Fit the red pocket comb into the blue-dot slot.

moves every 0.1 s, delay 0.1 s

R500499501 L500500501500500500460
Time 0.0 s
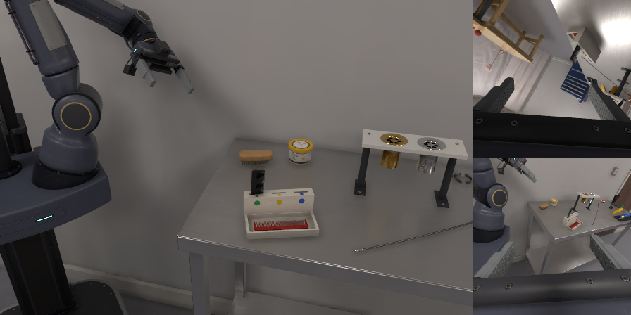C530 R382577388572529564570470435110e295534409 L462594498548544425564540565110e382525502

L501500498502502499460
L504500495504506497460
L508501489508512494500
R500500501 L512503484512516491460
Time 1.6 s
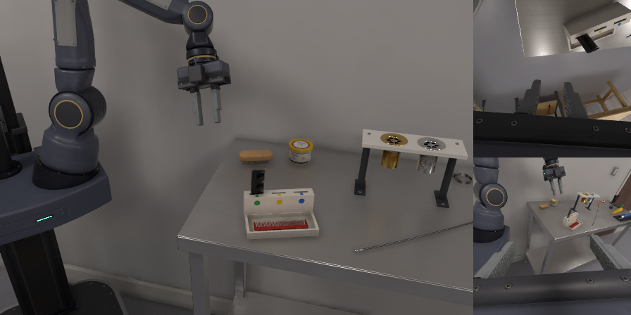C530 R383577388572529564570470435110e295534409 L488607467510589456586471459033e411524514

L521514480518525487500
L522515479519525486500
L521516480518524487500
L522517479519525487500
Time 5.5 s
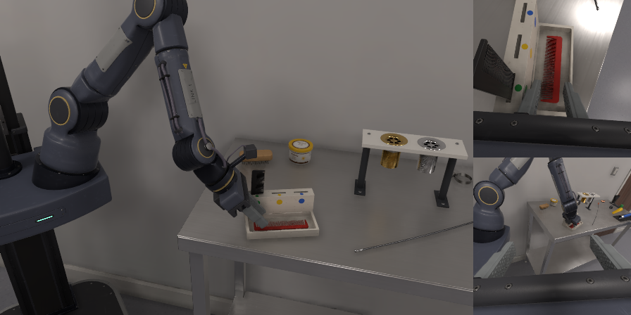C530 R383577388572529564570470435110e295534409 L516654447563577505508500400033e461546488

L499507501
L499506501
L499504501
hold
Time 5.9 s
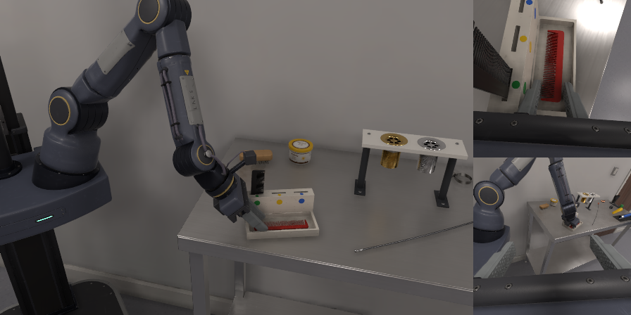C530 R383577388572528564570470435110e295534409 L516656447563577505508500400033e462548487

hold
L500501501500500500496
hold
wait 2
L500501501500500500496
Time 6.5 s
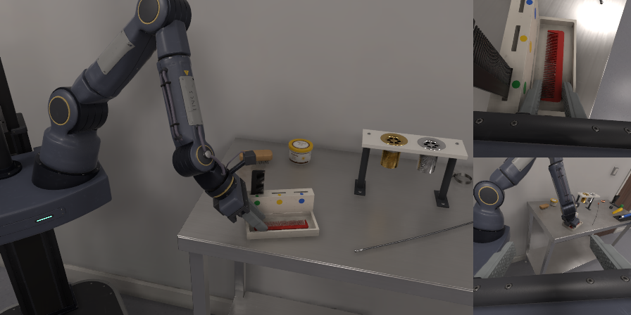C530 R383577388572528564570470435110e295534409 L516656447564577505508500400030e462548487

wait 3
L499496501
L499490501
L500480500
L500472499
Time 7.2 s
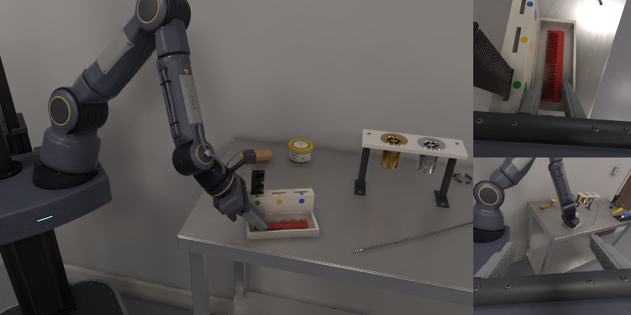C530 R383577388572529564570470435110e295534409 L516653447563577505508500400030e460546488

L500463498499499501500
L499458498497497503500
L500457498493494506500
L502460496489490509500
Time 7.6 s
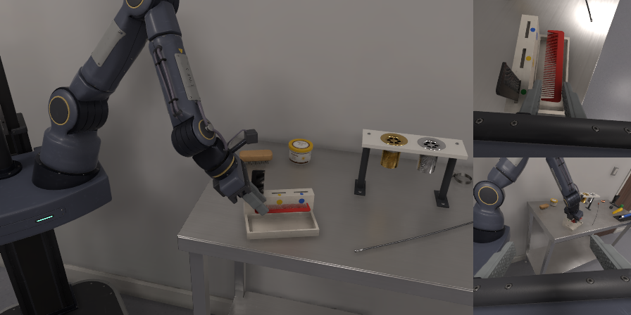C530 R383577388572528564570470435110e295534409 L516639446561579505511498401030e452538495

L503466495485485513500
L504470495481482517500
L506473497479481518500
L508474499479481518500
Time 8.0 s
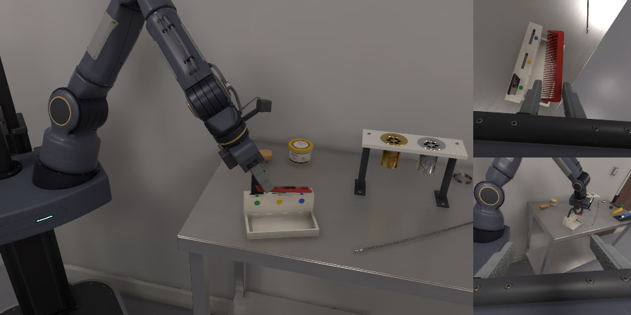C530 R383577388572528564570470435110e295534409 L517626444544590497534480408030e448536501

L509477501479481518500
L511479502479481518500e508506512
L513481505478480519500
L514483508478480519500
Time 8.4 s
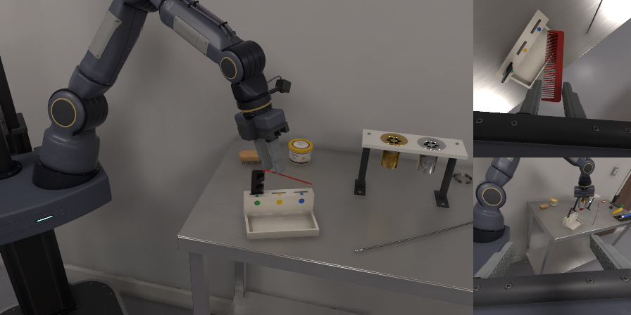C530 R383577388572528564570470435110e295534409 L523616445522595476567467433030e451538506

L515485511478480518500
L515488513479480518500
L515492515479481518500
L515494517479481518500
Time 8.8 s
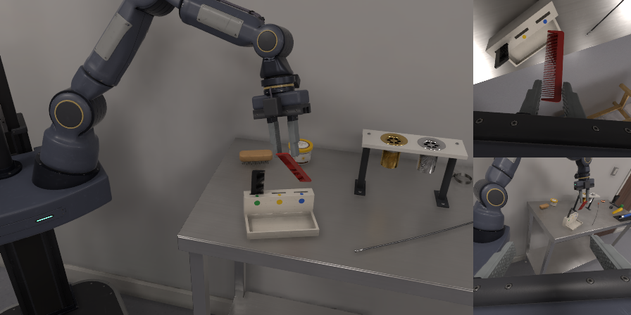C530 R383577388572528564570470435110e295534409 L529611450508587452589472465030e455542510

L515497519479481518500
L514500520480481517500
L513505520481482516500
L511507517484485513500
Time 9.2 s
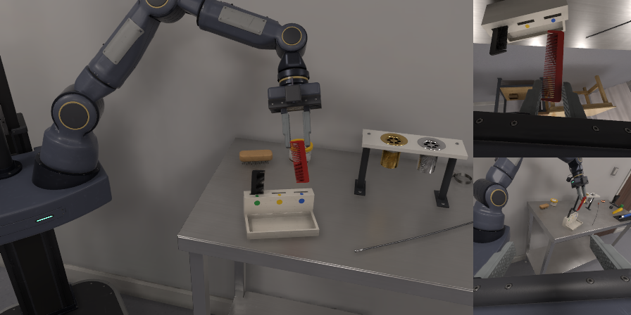C530 R383577388572529564570470435110e295534409 L535611458505572431599490496030e459547517

L507508512489490509500
L503507508494494506500
L500504504497497503500
L499501502
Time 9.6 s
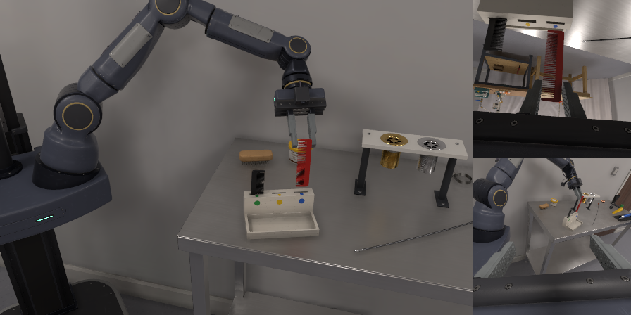C530 R383577388572529564570470435110e295534409 L538614461506564424600500507030e462551520

hold
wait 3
L498498499
hold
hold
